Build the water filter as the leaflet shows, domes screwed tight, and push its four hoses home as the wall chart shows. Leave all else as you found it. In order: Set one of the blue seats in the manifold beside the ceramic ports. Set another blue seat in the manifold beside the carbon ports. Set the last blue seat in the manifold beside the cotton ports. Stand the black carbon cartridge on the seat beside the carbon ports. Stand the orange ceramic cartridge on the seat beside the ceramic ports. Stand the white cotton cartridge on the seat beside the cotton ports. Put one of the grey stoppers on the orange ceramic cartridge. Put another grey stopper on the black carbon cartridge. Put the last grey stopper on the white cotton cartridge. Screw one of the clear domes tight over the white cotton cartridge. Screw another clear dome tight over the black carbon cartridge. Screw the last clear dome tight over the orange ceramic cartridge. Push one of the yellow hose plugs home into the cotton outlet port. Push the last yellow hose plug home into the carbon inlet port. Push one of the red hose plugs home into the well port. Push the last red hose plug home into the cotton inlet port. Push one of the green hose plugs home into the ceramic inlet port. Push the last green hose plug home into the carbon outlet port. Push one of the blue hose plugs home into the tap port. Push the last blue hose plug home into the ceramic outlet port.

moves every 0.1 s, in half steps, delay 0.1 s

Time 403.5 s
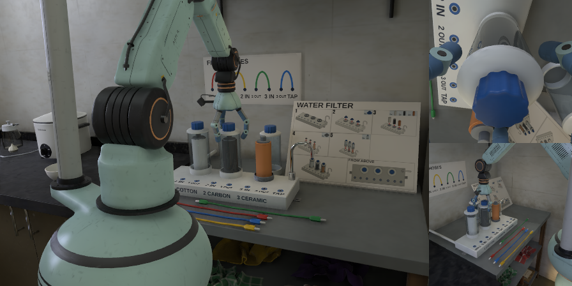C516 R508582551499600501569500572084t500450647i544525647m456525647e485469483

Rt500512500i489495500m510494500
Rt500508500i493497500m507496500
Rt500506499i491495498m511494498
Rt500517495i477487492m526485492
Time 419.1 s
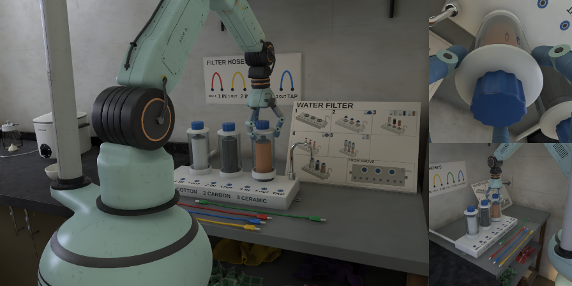C516 R536579537501600500411501546072t500456646i536521646m461523646e495469477

R500500500500606502500
R500502500499608504500
R502502500499608504500
R502500498500608502500
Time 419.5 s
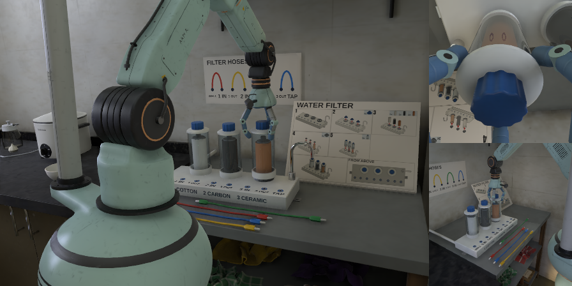C516 R536579537499600499471500596072t500456646i537521646m461523646e496469477

R500502498502608502500
R500502498502608502500
R502500498502608502500i466479485m535474484
R501502496502608502500
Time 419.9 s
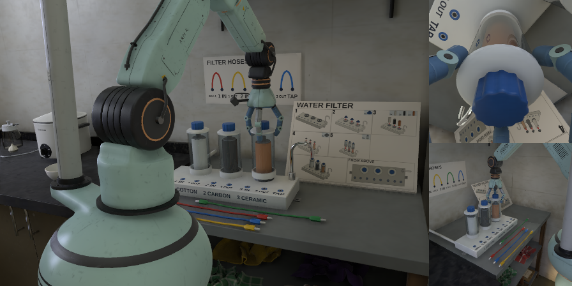C516 R536580537500600500549500587072t500456646i537521646m461524646e496469477

R501502496502610502500
R501502496502608502500
R501502496504608503500
R501502496504608501500
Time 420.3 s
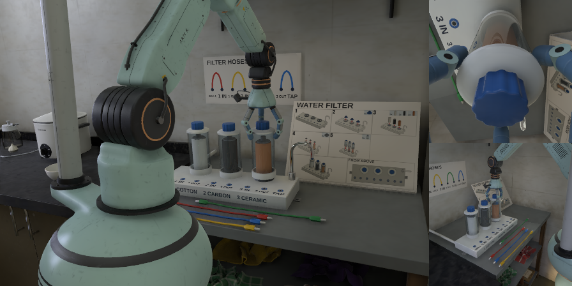C516 R536580538500600501597500524072t500456646i537521646m462524646e496469477

R499502496502608500500i464480484m534473484
R499502496502608500500
R499502496502608500500
R499502496502608500500
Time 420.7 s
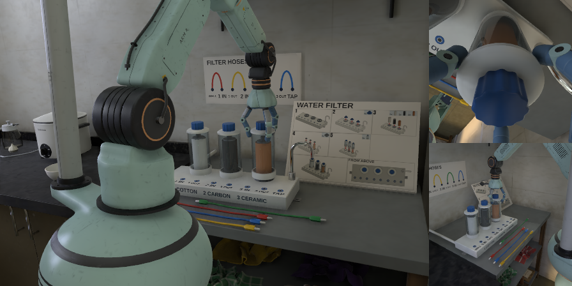C516 R536580537500600501584500446072t500456646i538521647m462524646e496469477

R499502496502608500500
R497502495502608500500m533472485
R496502497502608498500
R496502497500606498500
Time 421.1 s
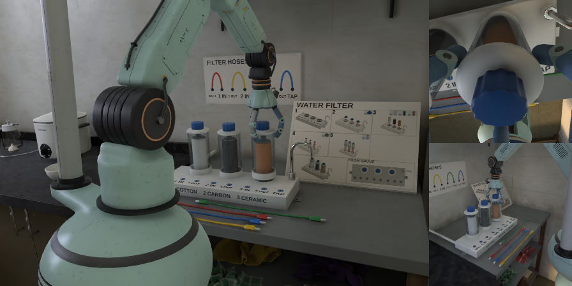C516 R536580537501600501518500402072t500455646i537521646m462523646e496469477

R496502497500590500500
R496502499500572500500
R496502499500544498500
Ri465482485m533474485
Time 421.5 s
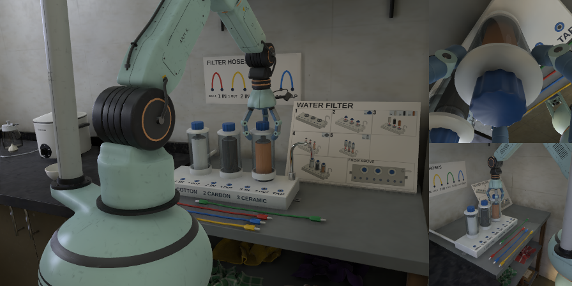C516 R536580537501600500466500406072t500455646i537521646m461522646e496469477

hold
hold
Rt500516497i481490495m518486495
Rt500499500i500499500m501500500
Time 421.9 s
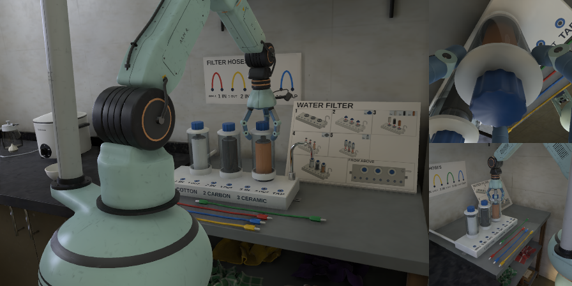C516 R536580537501600500465500406072t500455646i537521646m461522646e496469477

Rt500498500i502501500m498501500
Rt500497500i503502500m497502500
Rt500497500i503502500m497502500
hold
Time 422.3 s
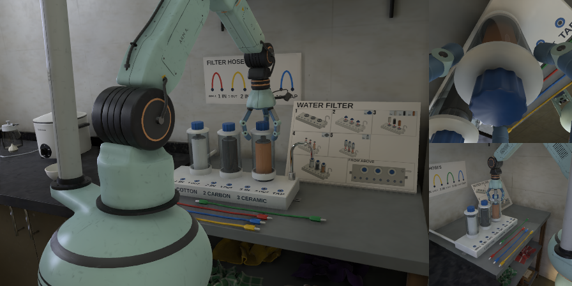C516 R536580537502600500465500406080t500451646i541522647m458524646e495469477

Ri501501500
Rt500501500i502502500
R500500500500486500500t500501500i502502500
R500500500500460500500m499500501
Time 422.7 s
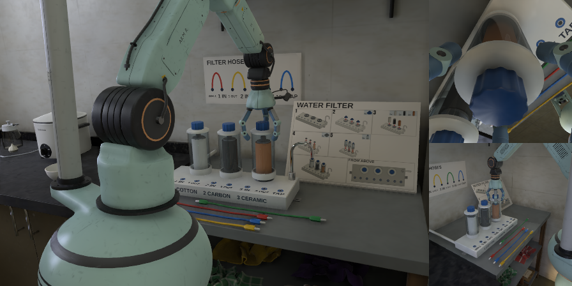C516 R536580537502600500469500405082t500450646i543524647m457525646e495469477

R500500500500432500500
R500500500500410500500t500500501
R500498500500400500500
R500498498500396500500
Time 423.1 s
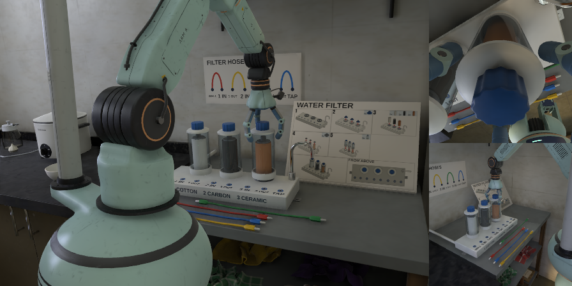C516 R536580537501600501521500402084t500450647i543524647m456525647e495469477

R500500498500394500500
R500500500500392498500
R500500500500394498500
R500500500498394500500
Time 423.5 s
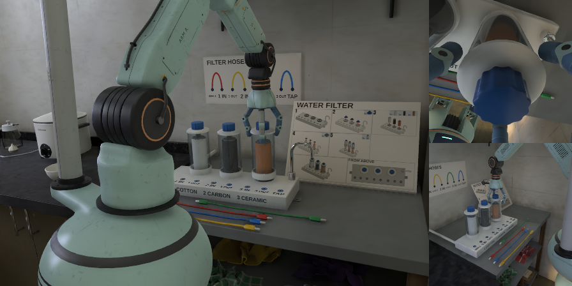C516 R536580537501600502589500455084t500450647i543524647m456525647e495468476

R502500500498394500500
R502500500500394500500
R500500500500394500500
R500500500500394500500
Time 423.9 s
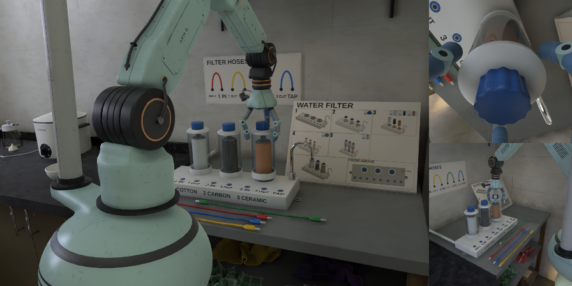C516 R536580537499600501595500532084t500450647i543524647m456525647e496469476

R500500500500394498500
R500500500500394498500
R500500500498394500500
R500500500498394500500
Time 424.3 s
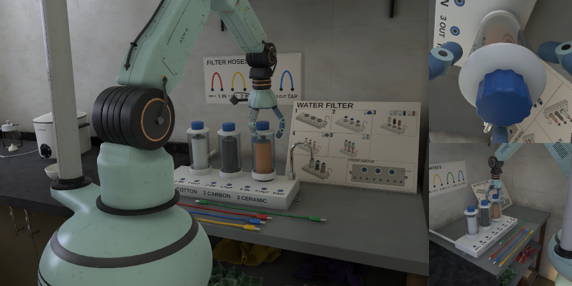C516 R536580537499600501552500586084t500450647i543524647m456525647e496469476

R500500502500396500500
R500500500500396500500
R500500500500394500500
R500500500500394498500
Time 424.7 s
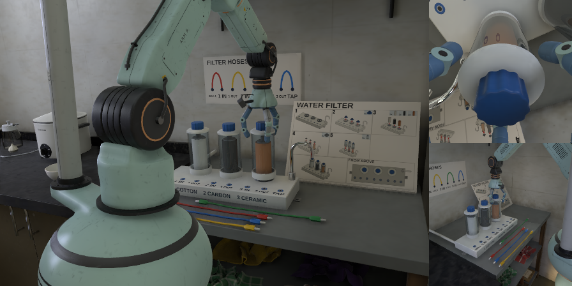C516 R536580537498600499466500594084t500450647i543524647m456525647e496470477

R500500500500394498500
R500500500498394498500
R500502500498402500500
R498502500500416500500
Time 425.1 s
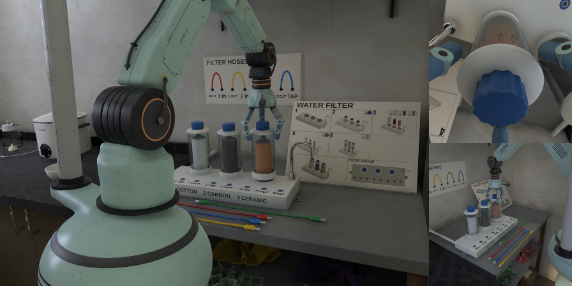C516 R536580537500600498410500544084t500450647i543524647m456525647e496470477

R500500500500442500500
R500498500500474500500
R500500500500494500500
hold
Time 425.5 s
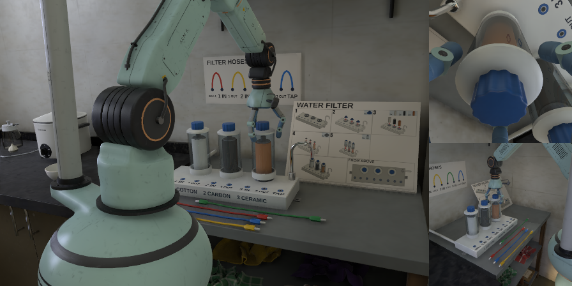C516 R536580537500600498402500519084t500450647i543524647m456525647e496470477

hold
Rt500512500i490495500m510495500
Rm511495500
Rt500502499i496498499m504498499
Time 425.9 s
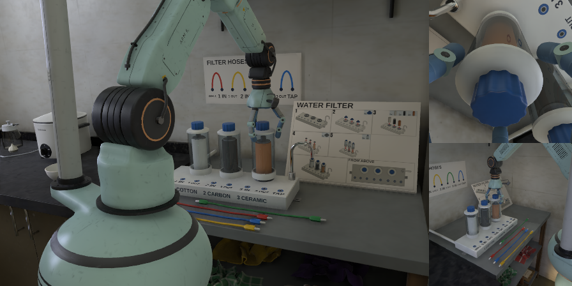C516 R536580537500600499402500519075t500455648i539522647m459523647e496470477

Rt500512497i485491496m517490496
Rt500525492i470483489m532481488
Rt500532490i463479484m539477483
R500498500500514500500
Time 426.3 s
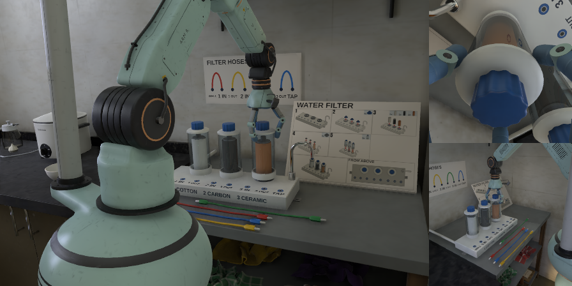C516 R536580537500600498402500519073t500456646i538521646m461522646e496470477

R498498500500540500500
R498498500500568500500
R500500500500590500500
R500500500500602500500
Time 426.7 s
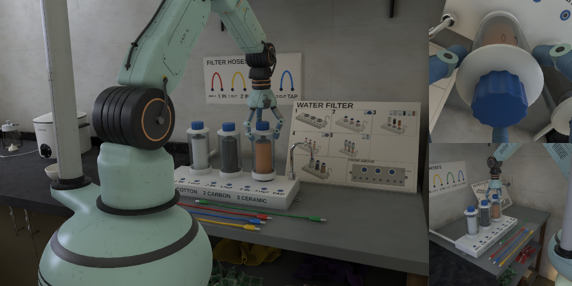C516 R536580537499600498420500561072t500456646i538521646m461523646e496470477

R500500500500606500500
R500500500500606500500
R500500498502606500500
R500500498502608500500
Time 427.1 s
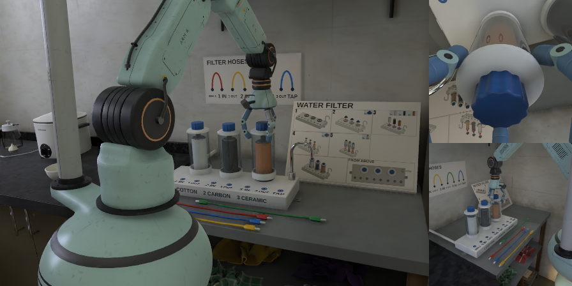C516 R536580537499600500488500599072t500456646i538522646m461523646e496470477

R500500498500608502500
R500500498500606502500
R500500498500606500500
R500500498502608500500t500529491m537476484
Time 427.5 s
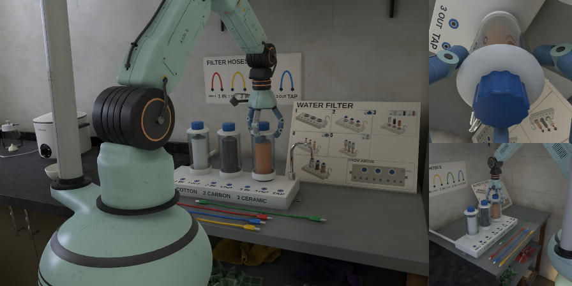C516 R536580537499600500563500577072t500457646i538522646m461523646e496469477

R501500496502606502500
R501500496502606502500
R501500496500606500500
R501500496500608500500
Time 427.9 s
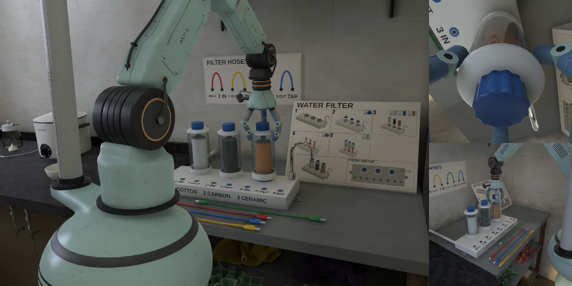C516 R536581537500600501600500509072t500456646i539521646m462523646e496469477

R499500496502608502500
R499500496502606502500
R499500496500606500500i462480484m535475484
R499500496500606500500
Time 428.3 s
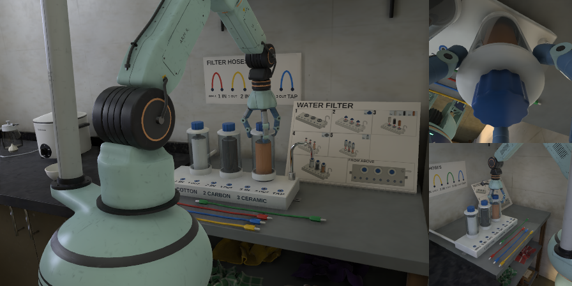C516 R536581537500600501582500443072t500456646i539521646m462523646e496469477

R499500496502608500500
R497500495502606500500
R496500497500606502500
R496500497500598502500
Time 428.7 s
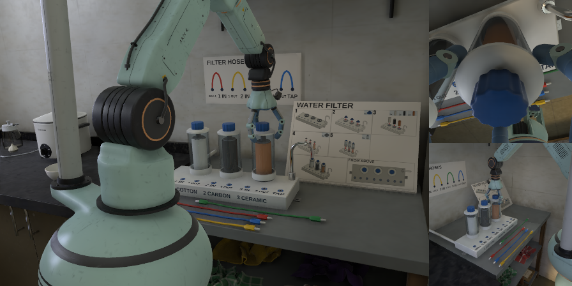C516 R536581537501600500506500400072t500456646i538521646m461522646e496469477

R496500497502584500500
R496500497502558500500
R496500499500526500500
hold
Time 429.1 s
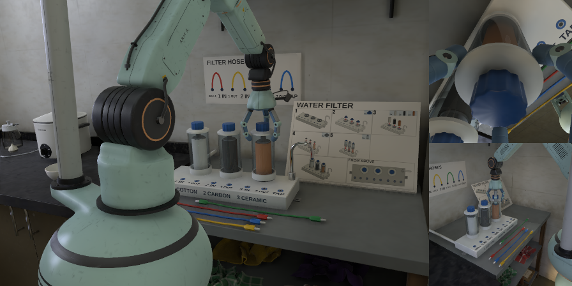C516 R536581537501600500463500407072t500455646i538521646m461521646e496469477

hold
Rt500524494i471486490m528482490
Rt500508498i490495498m510494498
Rt500499500i501500500m499500500
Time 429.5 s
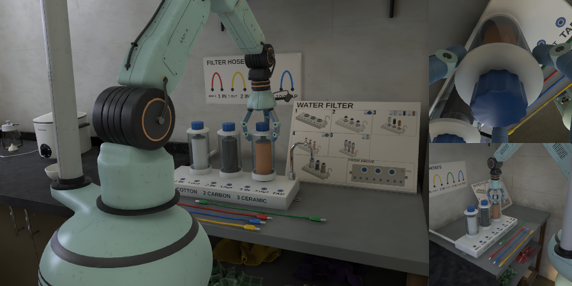C516 R536581537501600499463500407073t500455646i538521646m461522646e496469477

Rt500497500i503501500m497501500
R498500500t500496500i503502500m496502500
Ri502502500
hold
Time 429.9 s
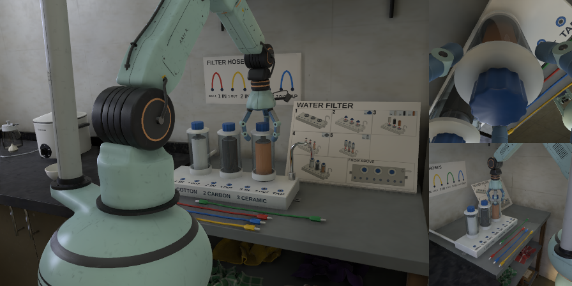C516 R536581537501600500463500407081t500450646i542523646m457523646e496469477

Ri502502500m499501500
R500500500500496500500
R500500500500474500500m500501500
R500500500500446500500
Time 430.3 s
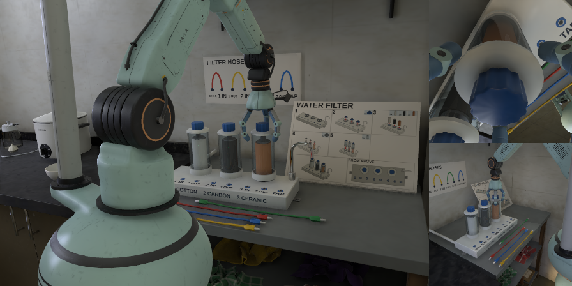C516 R536581537501600500471500404084t500450646i543524646m457524646e496469477

R500500500500420500500
R500500500500404500500
R500500502500398498500
R500500502500394498500
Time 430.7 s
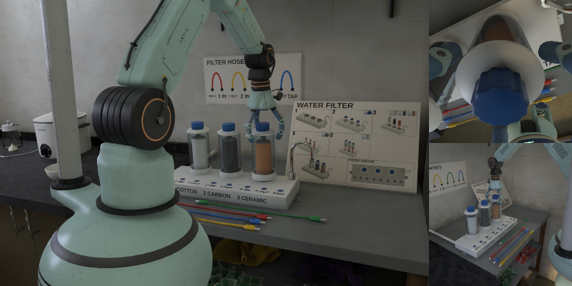C516 R536581537501600501537500407084t500450646i544524646m457524646e496469477

R498500500500394500500
R500500500500394500500
R500500500498392500500
R500500500498392500500
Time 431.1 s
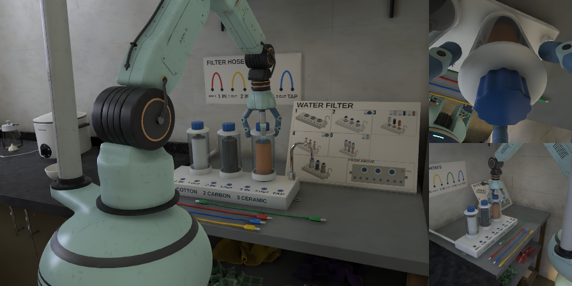C516 R536581537500600501592500462084t500450646i544524646m457524646e496469477

R500500500500394500500
R502500500500394500500
R500500500500394498500
R500500500500394498500
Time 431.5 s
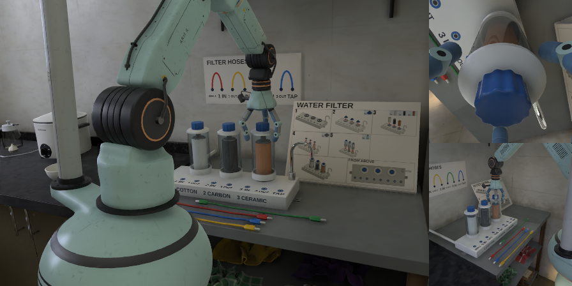C516 R536581537499600501592500539084t500450646i544524646m457524646e496469477

R500500500500394500500
R500500500498394500500
R500500502500394500500
R500500502500392500500
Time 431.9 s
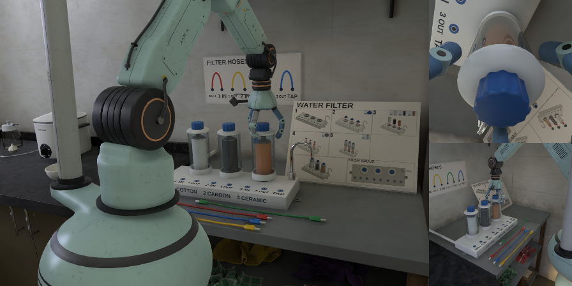C516 R536581537499600500545500589084t500450646i544524646m457524646e496470477

R500500500498394500500
R500500500498396498500
R500500500500394498500
R500500500500394500500
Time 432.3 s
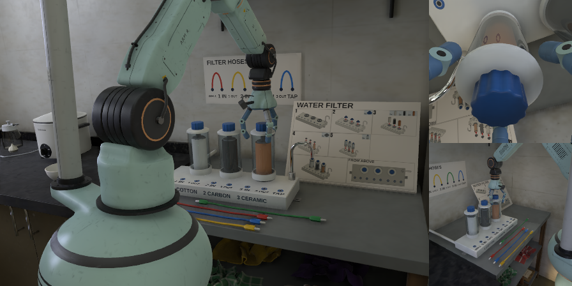C516 R536581537499600499459500591084t500450646i544524646m457524646e496470478

R500500500500394500500
R500500500500396500500
R500500500500408498500
R500500500500430498500
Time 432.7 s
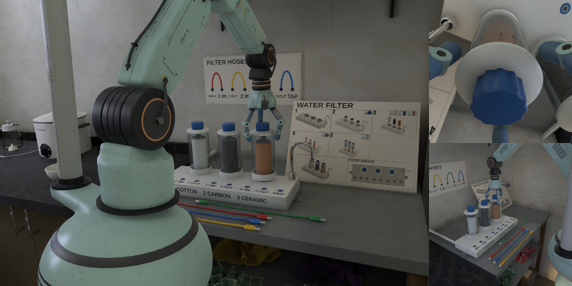C516 R536581537499600499411500545084t500450646i544524646m457524646e496470478

R498500500498460500500
R498500500498486500500
R500500500500498500500
hold
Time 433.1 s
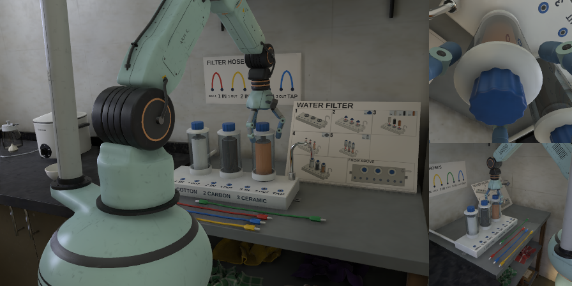C516 R535581537500600498402500521084t500450646i544524646m457524646e496470478

hold
Rt500506500i494498500m506497500
Rt500503500i496498500m504498500
Rt500513499i483491498m517491498
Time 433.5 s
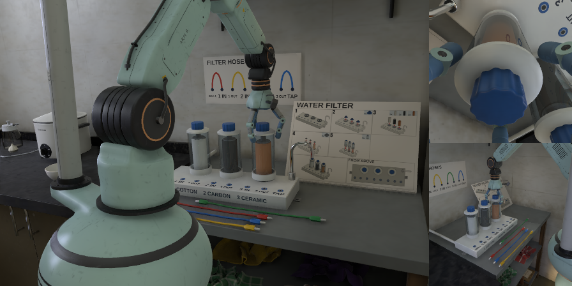C516 R536581537500600498402500521078t500452646i540523646m460523646e496470478

Rt500524495i472484491m529484491
R500502500500504500500t500533491i463479484m538478484
R500502500500526500500t500532490
R500500500500552500500
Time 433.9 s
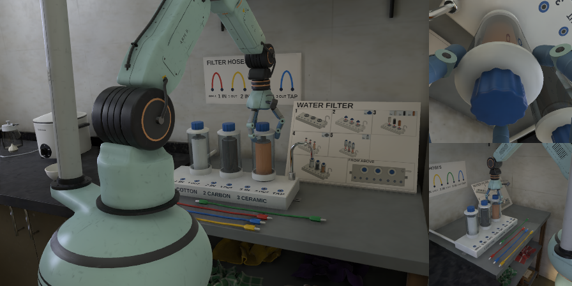C516 R536581537500600498403500525072t500455646i537521646m462523646e496470478

R500500500500580500500m536477484
R500500500500598502500t500530491
R498502500502604502500
R498502500502604500500
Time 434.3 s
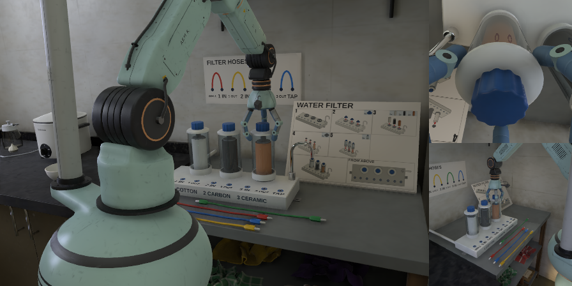C516 R536581537499600499436500577072t500455646i537522646m462523646e496470478

R498500500500606500500
R498502498500606502500
R498502498502606502500
R498500498502606502500
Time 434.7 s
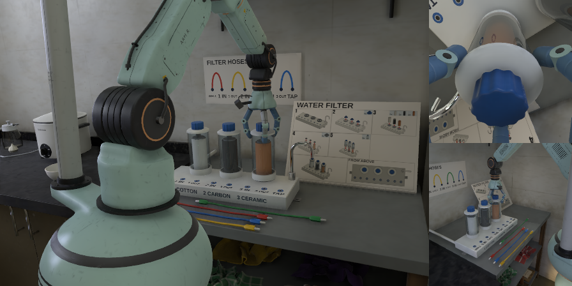C516 R536581537499600500520500598072t500456646i537522646m462523646e496470477

R498502498500606502500
R498502498500606500500
R498502498502606500500
R498502498502606502500
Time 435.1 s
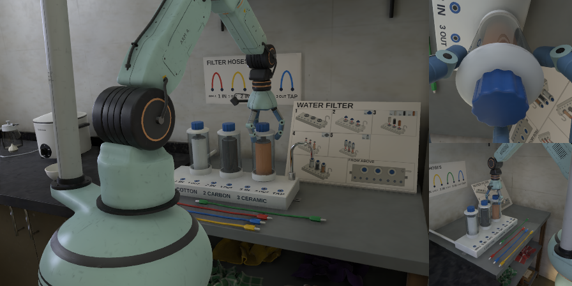C516 R536581537499600501584500555072t500456646i537523646m462523646e496470477

R498502500502606502500i465478484m536475483
R496502499502606500500
R496502499502606500500
R496502499502606502500
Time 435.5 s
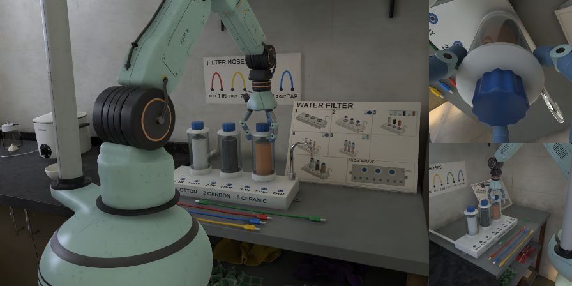C516 R536581537500600501598500478072t500456646i537522646m462523646e496469477

R496502499502606500500
R496502499500606500500
R496502499502606500500
R496502501502606500500
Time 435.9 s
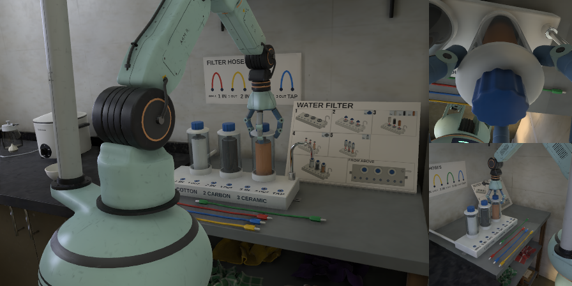C516 R536582537501600501553500415072t500456646i537522646m462523646e496469477

R496502501502606500500
R496502501500604500500m535475484
R496502501500592500500
R498502502502572500500
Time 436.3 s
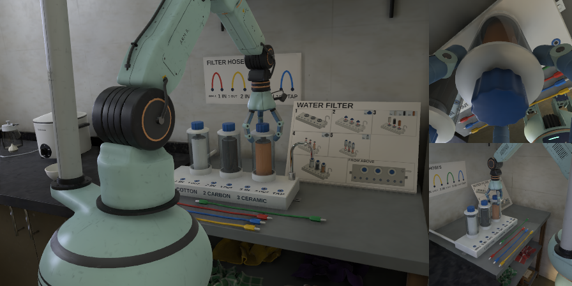C516 R536582537501600499481500402072t500455646i538522646m463523646e496470478

R498502502502540500500
R498500502500514500500
hold
Ri464480484m534474484
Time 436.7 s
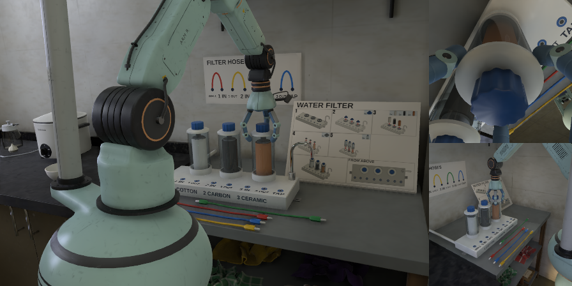C516 R536582537501600499463500407072t500455646i538521646m462523646e496470478

Rt500523494i472484490m527481490
Rt500508499i490494498m510493498
Rt500499500i501500500m500501500
Rt500497500i503501500m498502500
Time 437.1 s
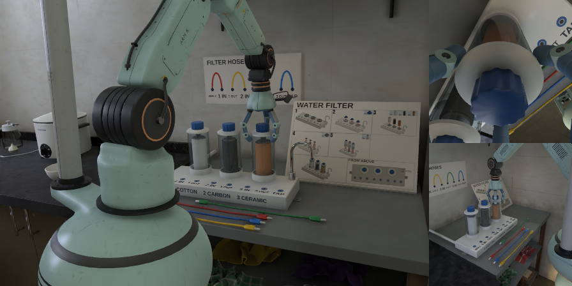C516 R536582537501600499462500407074t500454646i539522646m462523646e496470478

R498502502t500496500i503502500m496502500
hold
Rt500499500i501501500
hold
